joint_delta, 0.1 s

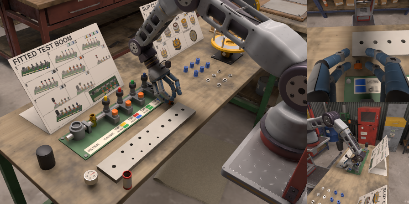R joints 9 69 75 -6 82 -95, 709 -106 847, -71 0 -70, 1 100 0, 33, tips 18 -25 147, 18 25 146, -18 25 147, -18 -25 147. Torso joints 504. Base. Camera 162 734 1576, 48 -63 -61, -78 -63 3

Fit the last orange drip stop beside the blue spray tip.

R500515490500494501501t500500500i500501501m500499500r500500500 B500500500
